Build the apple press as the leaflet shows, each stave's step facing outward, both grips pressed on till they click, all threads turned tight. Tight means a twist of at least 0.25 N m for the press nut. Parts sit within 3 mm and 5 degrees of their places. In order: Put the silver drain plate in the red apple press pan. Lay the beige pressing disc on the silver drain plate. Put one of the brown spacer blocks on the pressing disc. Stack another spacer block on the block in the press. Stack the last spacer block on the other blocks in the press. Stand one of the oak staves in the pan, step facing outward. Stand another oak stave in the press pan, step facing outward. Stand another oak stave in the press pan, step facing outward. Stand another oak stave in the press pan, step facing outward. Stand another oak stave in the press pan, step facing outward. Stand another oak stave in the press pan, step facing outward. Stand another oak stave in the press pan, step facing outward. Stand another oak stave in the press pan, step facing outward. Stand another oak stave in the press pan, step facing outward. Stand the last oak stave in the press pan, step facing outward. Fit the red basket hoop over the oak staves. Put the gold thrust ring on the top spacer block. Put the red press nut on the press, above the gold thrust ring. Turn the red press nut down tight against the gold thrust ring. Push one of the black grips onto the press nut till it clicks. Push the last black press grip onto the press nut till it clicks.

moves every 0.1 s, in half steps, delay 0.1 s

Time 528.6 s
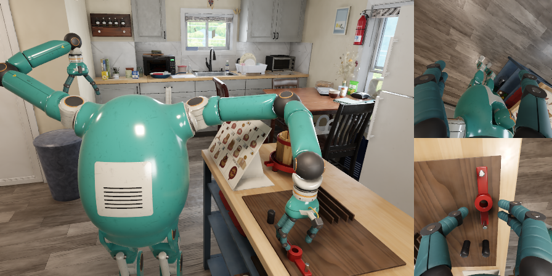C521 R569634400500600500403500477053t500464645i512534646m488535646e572554471 L356566563500600501576500565126t500575645i512426647m488426647e308537514

R500540500t500504500i500495500m500495500
R498526501t500504500m500495500
R500512500t500504500i500495500m500495500
R500504500t500504500i500495500m500495500
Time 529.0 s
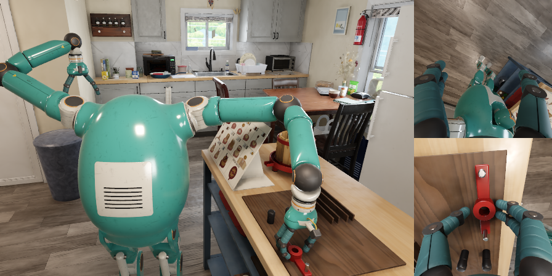C521 R569642400500600500403500477045t500468645i512530646m488530646e572557469 L356566563500600501576500565126t500575645i512426647m488426647e308537514

Rt500504500m500495500
Rt500504500i500496500m500495500
Rt500504500i500496500m500495500
Rt500504500i500496500m500495500
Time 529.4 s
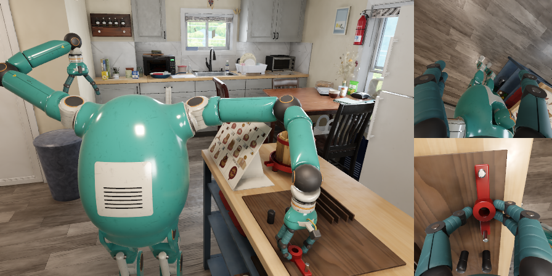C521 R569642400500600500403500477036t500473645i512525646m488525647e572557469 L356566563500600501576500565126t500575645i512426647m488426647e308537514

Rt500501501i500501500m500501500
Rt500509498i500492498m500492498
R500498500t500520492i500484494m500483494
R500484500t500528487i500476491m500476491
R500466500i500478492
R503456510500498500500t500527488i500476492m500476491
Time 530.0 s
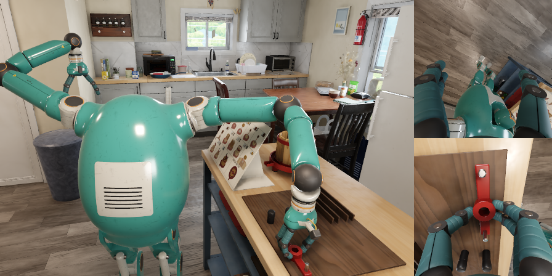C521 R569641400500600500403500477030t500476645i512523646m488523646e572557470 L356566563500600501576500565126t500575645i512426647m488426647e308537514

R506454525
R512454544501496502500
R517456562501494502500
R523456579500492500500
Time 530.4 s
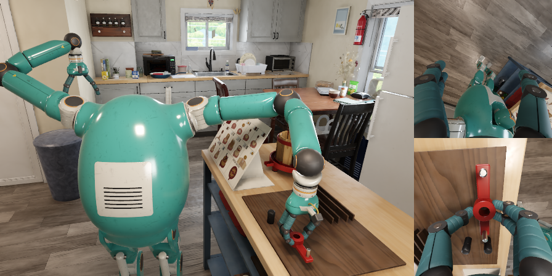C521 R571631405500600500403500475029t500477644i512523646m488522646e573553477 L356566563500600501576500565126t500575645i512426647m488426647e308537514

R524454589500490500500
R525452593500490500500
R526454595500490500500
R526454595500490500500
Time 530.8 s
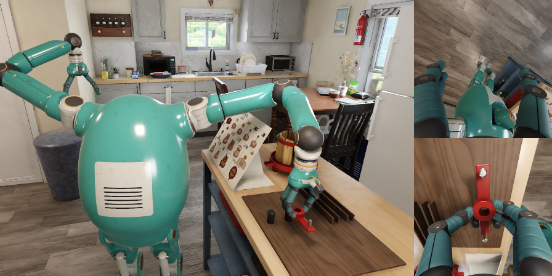C521 R576622424500600500405500469029t500477644i512523646m488522646e575547496 L356566563500600501576500565126t500575645i512426647m488426647e308537514

R528454594501492502500
R526454595503492501500
R525454593502490499500
R526454595500490500500
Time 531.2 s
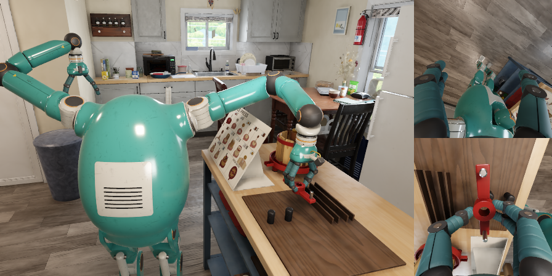C521 R582612445500600500407500462029t500477644i512523646m488522646e570543518 L356566563500600501576500565126t500575645i512426647m488426647e308537514

R526456595501490502500
R526458597503490501500e460502573
R528460596502490499500
R529464598500490500500
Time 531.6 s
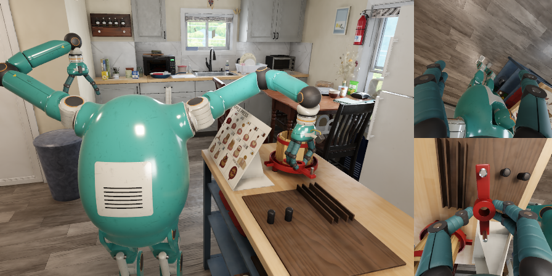C521 R587603466500600500411500455029t500477644i512523646m488522646e562541536 L356566563500600501576500565126t500575645i512426647m488426647e308537514

R527468598500490500500
R528470600502490499500
R528470600502490499500
R528472600500492500500
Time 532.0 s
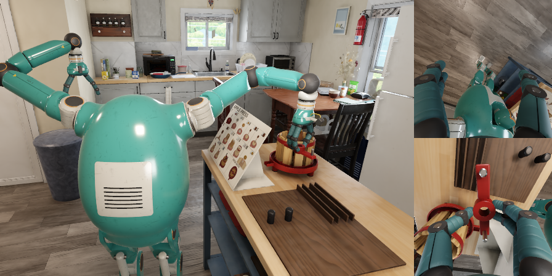C521 R594596488500600500414500449029t500477644i512523646m488522646e552542549 L356566563500600501576500565126t500575645i512426647m488426647e308537514

R528474600500492500500
R528472600502490499500
R528472600502490499500
R527474598500490500500
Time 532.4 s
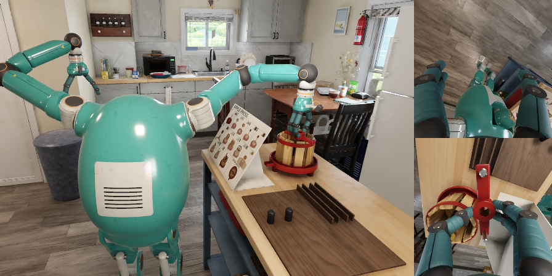C521 R600590510500600500418500443029t500477644i512523646m488522646e543542557 L356566563500600501576500565126t500575645i512426647m488426647e308537514

R526474601501490502500e475482508
R526478595502492499500e480476502
R523482585502492499500
R518496564500494500500
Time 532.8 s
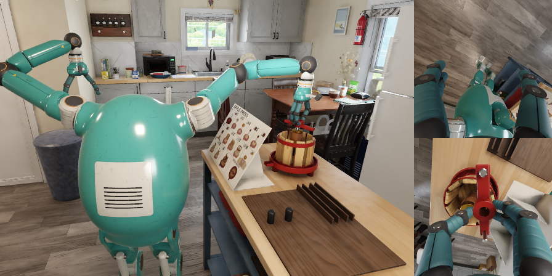C521 R605585531500600500422500437029t500477644i512523646m488522646e538539559 L356566563500600501576499565126t500575645i512426647m488426647e308537513

R513506540500496500500
R506508519
hold
hold
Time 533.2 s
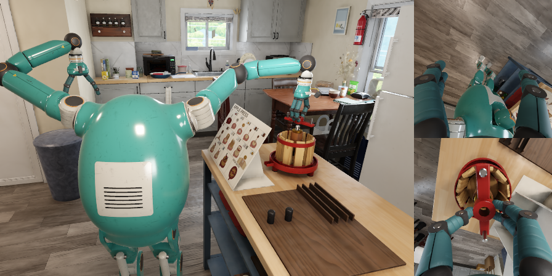C521 R608585541499600499424499435029t500477644i512523646m488522646e538540560 L356566563500600500576500565126t500575645i512426647m488426647e308537513

R499496498502500499500
hold
hold
hold
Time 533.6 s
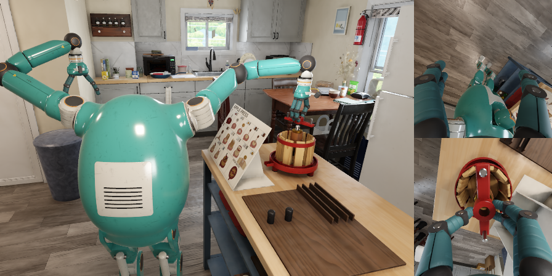C521 R608585541500600500424500435029t500477644i512523646m488522646e538540560 L356566563500600501576500565126t500575645i512426647m488426647e308537513

R499504503497498499500
R499510504497496497500
R499514504
R501512502499500498500
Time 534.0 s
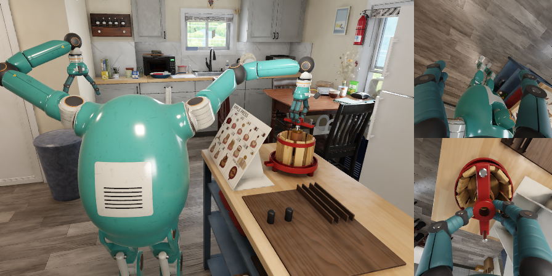C521 R608587542501600499425500433029t500477644i512523646m488522646e537541561 L356566563500600501576500565126t500575645i512426647m488426647e308537513

R500512500
R500510500
hold
hold
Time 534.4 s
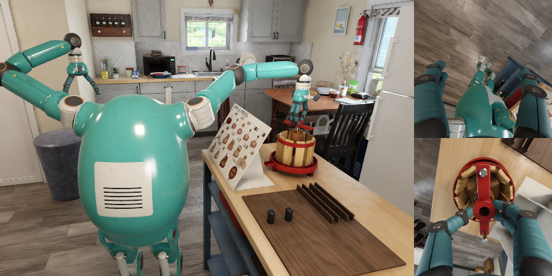C521 R608590542501600499425500434029t500477644i512523646m488522646e537542562 L356566563500600501576500565126t500575645i512426647m488426647e308537513

hold
R503498501500520500500
R500498500499544498500
R502498499499570498500
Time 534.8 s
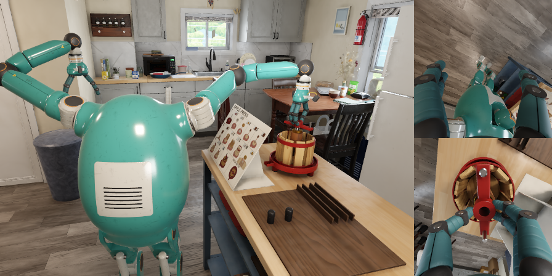C521 R608590542501600498419500442029t500477644i512523646m488522646e537543562 L356566563500600501576500565126t500575645i512426647m488426647e308537513

R503498501500588500500
R503498501500596500500
R502498499499598498500e501496497
R500498500499600498500
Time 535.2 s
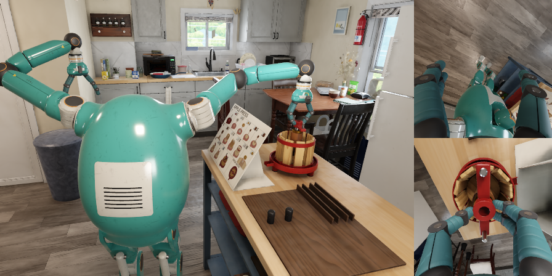C521 R608590542500600497400500503029t500477644i512523646m488522646e538546562 L356566563500600501576500565126t500575645i512426647m488426647e308537513

R500500500500598500500e501492496
R502500499500598500500e503490495
R500498500500598500500i500476490m500478492
R501498502499598498500e502500499
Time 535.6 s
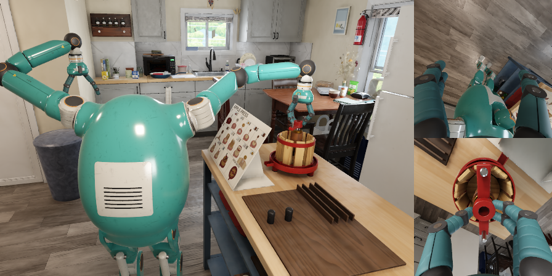C521 R609590541498600498428500570029t500477644i512523646m488522646e539544561 L356566563500600500576500565126t500575645i512426647m488426647e308537513

R501500502499600498500e499488496
R500498500500598500500
R500498500500598500500e501496497
R501500502498598501500e499492498
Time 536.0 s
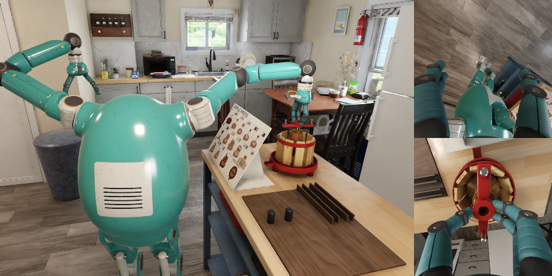C521 R608590541498600500495500600029t500476645i512523646m488521646e539544561 L356566563500600501576500565126t500575645i512426647m488426647e308537513

R499498503498596501500
R501498502500578500500
R501498502500556500500
R501498502500530500500
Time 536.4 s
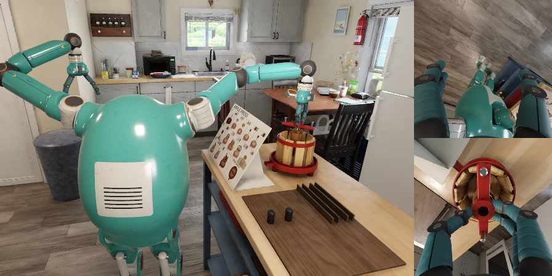C521 R608590541497600501555501583029t500476645i512522646m488520646e539545561 L356566563500600501576500565126t500575645i512426647m488426647e308537514

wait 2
R501500504t500524490i500482494m500484494
Rt500514496i500489497m500490498
Rt500495505i500508504m500513505
Rt500467506i500532505m500532506
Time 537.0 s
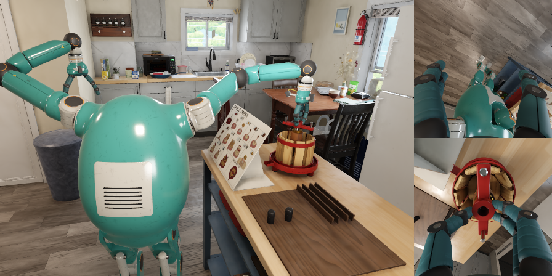C521 R608590541498600501562501578029t500475645i512523646m488521646e540545561 L356566563500600501576500565126t500575645i512426647m488426647e308537514

R501502502t500456501i500541503m500544502
Rt500461496i500535498m500535497
Rt500477494i500523495m500525494
Ri500515496m500514496
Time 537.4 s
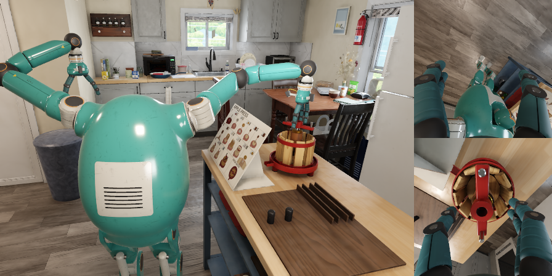C521 R608590541498600501562501578107t500436649i512559651m488560651e540545561 L356566563500600500576500565126t500575645i512426647m488426647e308537514

Rt500498499
Rt500499500i500504499
R499500503t500499500
R493498525504500492500t500498500
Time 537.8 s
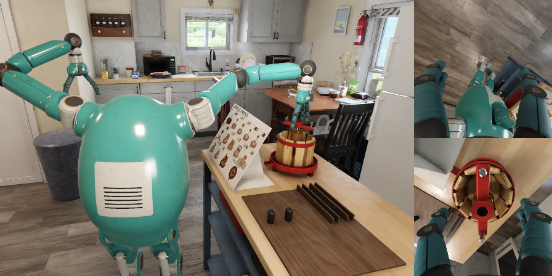C521 R608590541497600501562501579126t500427646i512574647m488574647e540545561 L356566563500600501576500565126t500575645i512426647m488426647e308537514

R487496552510500486500
R492498574512500486500
R505500582513500489500
R532500582510500493500
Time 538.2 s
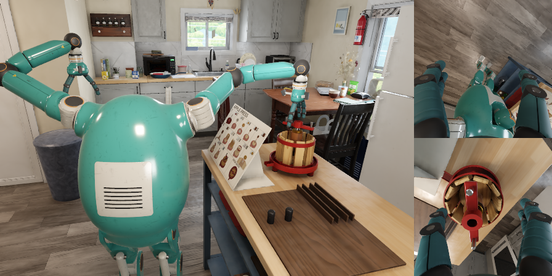C521 R607590551505600507562492578126t500425646i512574647m488574647e533545565 L356566563500600501576500565126t500575645i512426647m488426647e308537514

R558500572506500494500
R580502542505500496500
R591504503t500503501
R579502458
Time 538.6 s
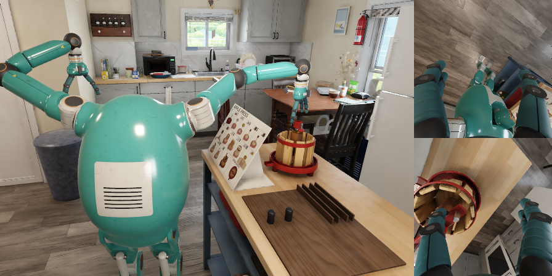C521 R618590566509599512561485578126t500423645i512574647m488574647e540546561 L356566563500600501576500565126t500575645i512426647m488426647e308537514

R554502426
R512500412501500497500
R469500415
R432500446
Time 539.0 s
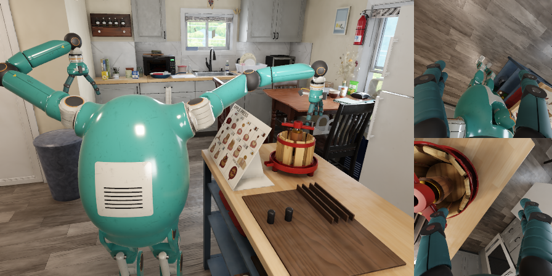C521 R629590553509599513562484577126t500427646i512574647m488574647e551546552 L356566563500600501576500565126t500575645i512426647m488426647e308537514

R412502482t500498499
R416502527t500497499
R436500562t500497499
R476500583t500498499
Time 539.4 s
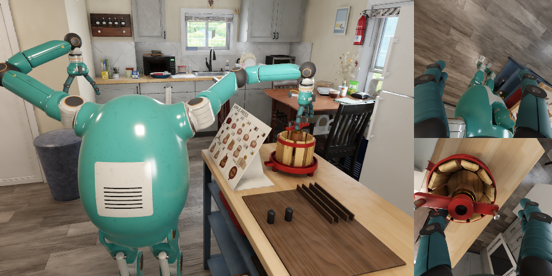C521 R613591548511599513561483577126t500426646i512574647m488574647e537545562 L356566563500600501576500565126t500575645i512426647m488426647e308537514

R517502587
R559502565t500501500
R586502532t500502501
R586502485t500503502
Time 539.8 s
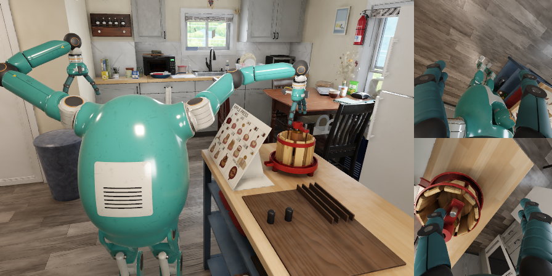C521 R615591565510599512561485577126t500422644i512574647m488574647e537547563 L356566563500600500576500565126t500575645i512426647m488426647e308537514

R571502446
R537502419t500503501
R496502409
R454500427
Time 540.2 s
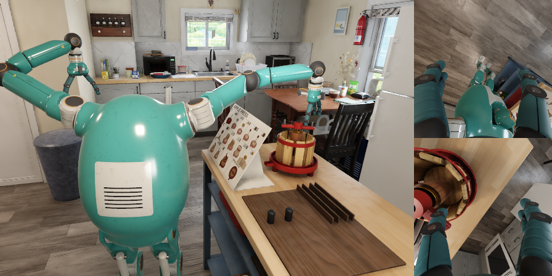C521 R629591556509599513562484577126t500426646i512574647m488574647e551547553 L356566563500600501576500565126t500575645i512426647m488426647e308537514

R423500457t500497499
R412500501
R421502542t500496498
R452502574
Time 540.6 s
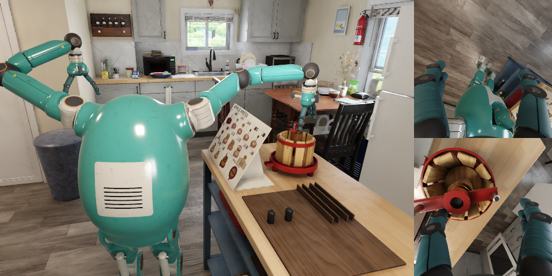C521 R616592546511599513561483577126t500427646i512574647m488574647e540545561 L356566563500600501576500565126t500575645i512426647m488426647e308537514

R491502589t500498499
R536502579
R570502555
R586502513t500503501
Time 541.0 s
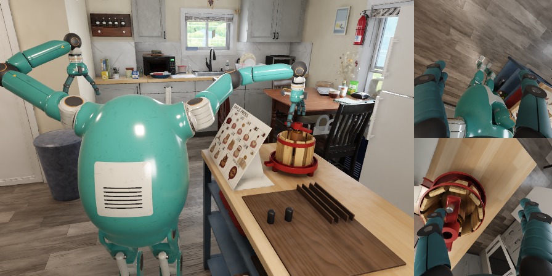C521 R613592563510599512561484577126t500422644i512574647m488574647e534547565 L356566563500600500576500565126t500575645i512426647m488426647e308537514

R585502469
R558500433t500503502
R524502411t500502501
R477502415
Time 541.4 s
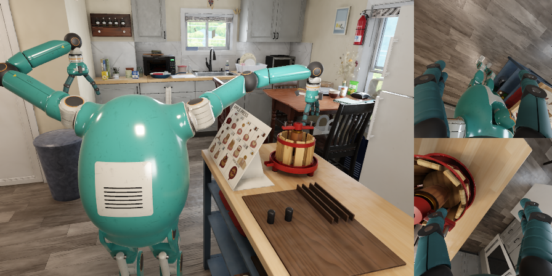C521 R629592559509599512562485577126t500425645i512574647m488574647e550548553 L356566563500600501576500565126t500575645i512426647m488426647e308537514

R440500435
R417500476t500497499
R412500515
R433502555t500497499
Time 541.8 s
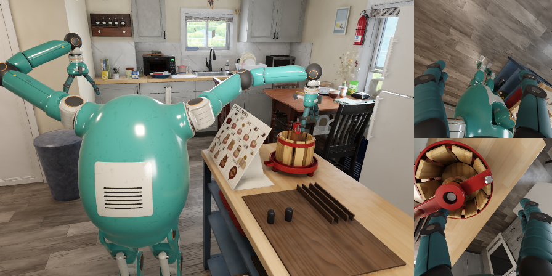C521 R619593546510599513561483577126t500427646i512574647m488574647e542546559 L356566563500600501576500565126t500575645i512426647m488426647e308537514

R465502582t500498499
R509502587
R549502575
R579502538
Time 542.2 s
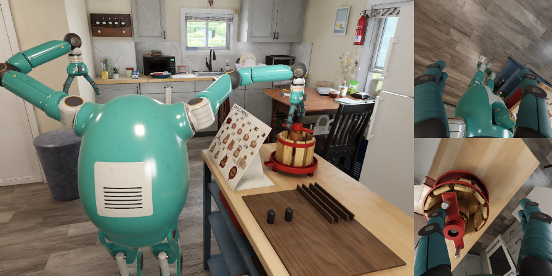C521 R611593561510599512561484577126t500423644i512574647m488574647e533548566 L356566563500600500576500565126t500575645i512426647m488426647e308537514

R590502499t500503501
R573502464
R544500448
R519500460t500501501
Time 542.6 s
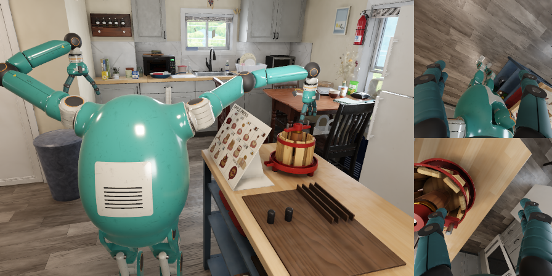C521 R627593563509599512562485577126t500425645i512574647m488574647e548549555 L356566563500600501576500565126t500575645i512426647m488426647e308537514

R505500484
R501500497
Rt500499500
hold
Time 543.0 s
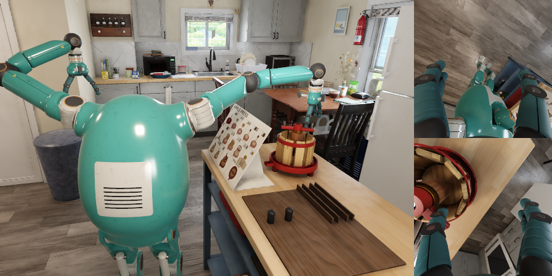C521 R630593558510599513561484577126t500426646i512574647m488574647e551549553 L356566563500600500576500565126t500575645i512426647m488426647e308537514

R500500487
R500500473t500499499
R498500467
R493500471
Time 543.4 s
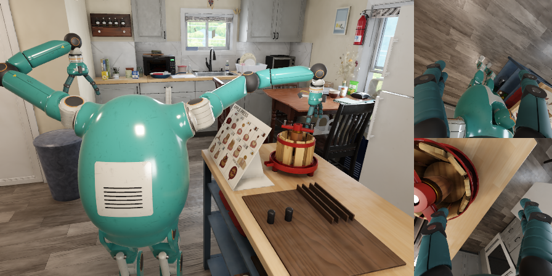C521 R630593554510599513562484577126t500426646i512574647m488574647e551548553 L356566563500600500576500565126t500575645i512426647m488426647e308537514

R488500475t500497499
R484500476
R483500480
R485502486t500496498
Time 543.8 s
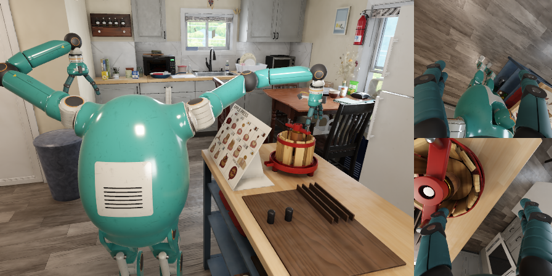C521 R627593549510599513561483577126t500427647i512574647m488574647e549548554 L356566563500600500576500565126t500575645i512426647m488426647e308537514

R489502491t500494497
hold
Rt500490496
Rt500489495
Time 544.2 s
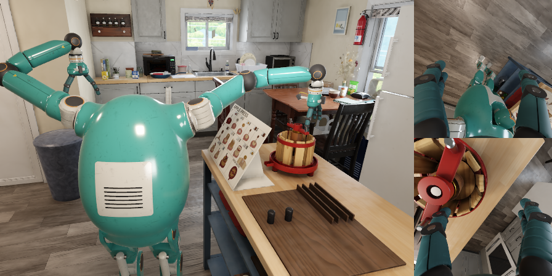C521 R626593548510599513561484578126t500431647i512574647m488574647e548548555 L356566563500600500576500565126t500575645i512426647m488426647e308537514

Rt500488495
R492500494t500487495
R489500491t500487495
Rt500487494
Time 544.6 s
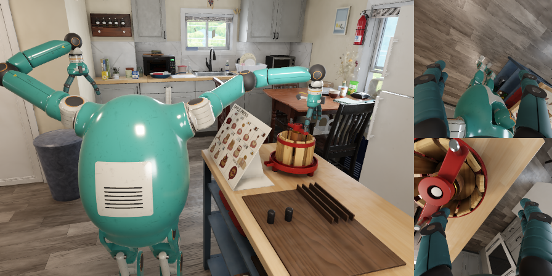C521 R626594547510599513561483578126t500429647i512574647m488574647e548548556 L356566563500600500576500565126t500575645i512426647m488426647e308537514

Rt500486493
Rt500485492
Rt500484492
Rt500483492
R494498495t500483492
R496496495t500483492
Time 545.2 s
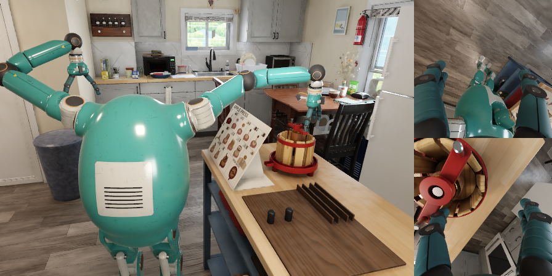C521 R625594547510599513560483578126t500428646i512574647m488574647e547547556 L357566563500600500576500565126t500575645i512426647m488426647e308537514

R501496496t500483492
R503496497t500484492
hold
hold
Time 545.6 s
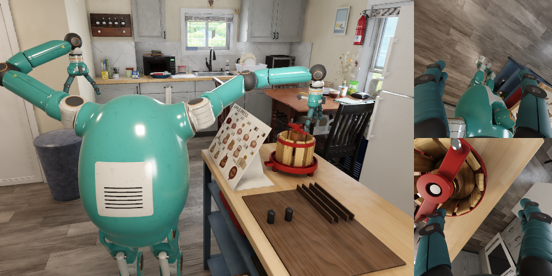C521 R627593547510599513560483578126t500422644i512574647m488574647e548547555 L356566563500600501576500565126t500575645i512426647m488426647e308537514

Rt500490494
Rt500491495
R494494495
R494480495t500492496
R494462495t500493496
R493446490t500494497
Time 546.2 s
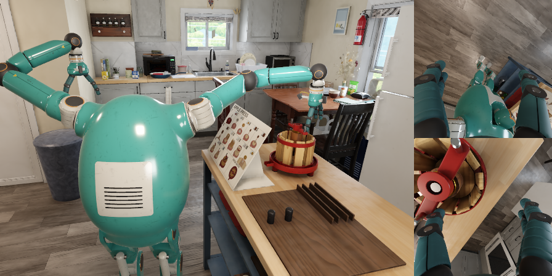C521 R627592547511599513560483578126t500421643i512574647m488574647e549547554 L357566563500600500576500565126t500575645i512426647m488426647e308537514

R493440479498498501500t500506502i500497500m500497500
R488462449499492503500t500520505i500489500m500488500
R483492419499488503500t500520504i500489499e501470483
R478512404497486503500t500515502i500490499m500490499e503478484
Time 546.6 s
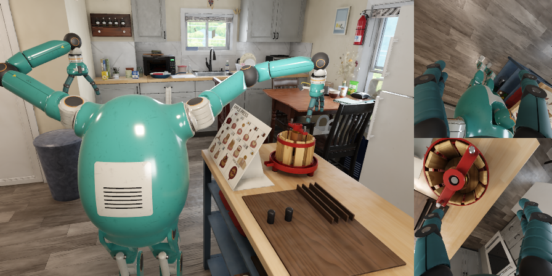C521 R625581541509599512559484579126t500423644i512569647m488569647e549541551 L356566563500600501576500565126t500575645i512426647m488426647e308537514

R475518401497484503500t500509500i500490499m500490499e509486482
R473524402496484501500t500506500i500488500m500489500e512496486
R468528407496486501500t500505500i500488500m500488500
R465532408495486504500t500506500i500487500m500488500
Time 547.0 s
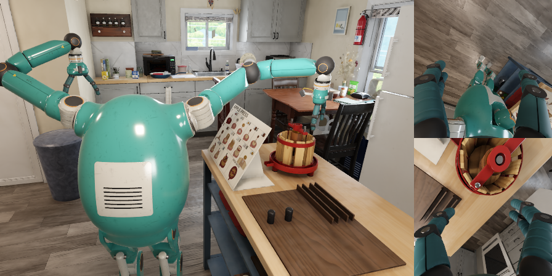C521 R619585519507599512549486586098t500440645i512555646m488555647e551538548 L356566563500600500576500565126t500575645i512426647m488426647e308537514

R461536410495484504500t500507500i500488500m500488500
R456540415494484502500t500509500i500488500m500488500
R453544418496486501500t500510500i500488500m500488500
R454546420496486501500t500510500i500488500m500488500
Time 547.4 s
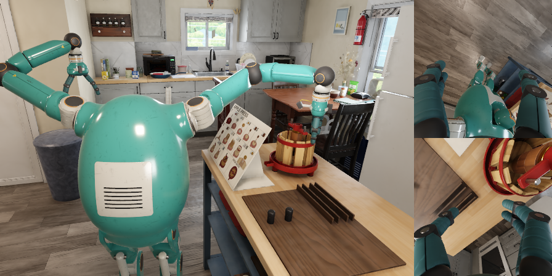C521 R611593500504599509540490591076t500448646i512540646m488541647e554538545 L356566563500600501576500565126t500575645i512426647m488426647e308537514

R454546420494484502500t500510500i500489500m500489500
R454544420494484502500t500509500i500495500m500495500
R452546421496486501500t500511500i500496500m500495500
R451546419496486501500t500512500
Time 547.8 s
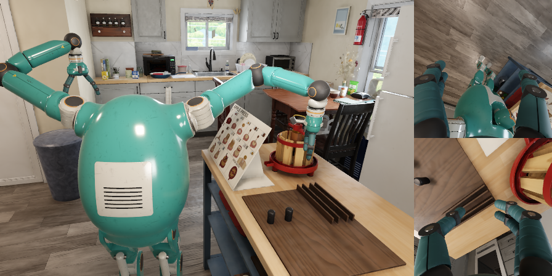C521 R600603482502600507529493595051t500460646i512528647m488528647e558539540 L356566563500600501576500565126t500575645i512426647m488426647e308537514

R453546418494484502500t500502500i500498500
R454546420494484502500t500510498i500490498m500491498
R452546421496484499500t500503500i500499500m500499500
R452546421496486499500t500512497i500494498m500493498
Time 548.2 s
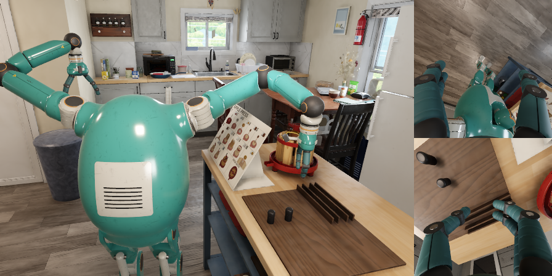C521 R590613464500600504518496598038t500469645i512524646m488524646e564540530 L356566563500600501576500565126t500575645i512426647m488426647e308537514

R454546422496486501500t500501501i500504501m500504501
R459544429496486501500
R464542440496488499500
R475536460496492499500
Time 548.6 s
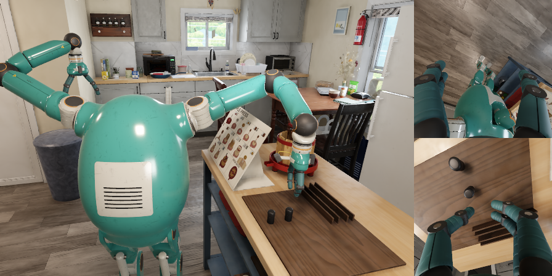C521 R580623447500600502507498600032t500475645i512523646m488523646e570542517 L356566563500600501576500565126t500575645i512426647m488426647e308537514

R484530476
R494518489
R499508496
hold
